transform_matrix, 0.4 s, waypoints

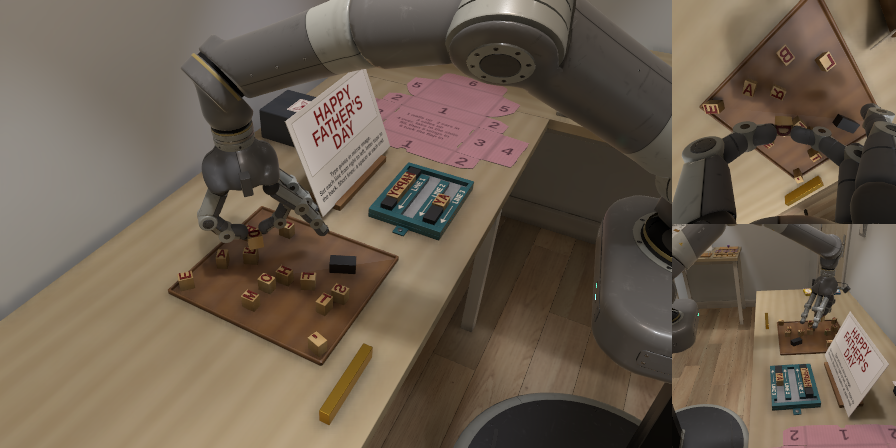R 679 83 93, -6 -4 -100, -79 -61 7, 16, tips 0 -21 158, 30 106 171, 0 18 160, -30 107 170. Camera 294 713 697, 28 -73 -63, -93 -36 0
matrix: 0.614 -0.787 -0.059 0.679 -0.789 -0.613 -0.044 0.083 -0.001 0.074 -0.997 0.093; gripper: 0.016; thumb: 0.000 -0.021 0.158; index: 0.030 0.106 0.171; middle: 0.000 0.018 0.160; ring: -0.030 0.107 0.170

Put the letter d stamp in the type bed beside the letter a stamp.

matrix: 0.410 -0.904 -0.122 0.604 -0.912 -0.406 -0.052 -0.010 -0.003 0.133 -0.991 0.093; gripper: 0.002; thumb: 0.000 -0.019 0.157; middle: 0.000 0.015 0.159; ring: -0.030 0.106 0.170
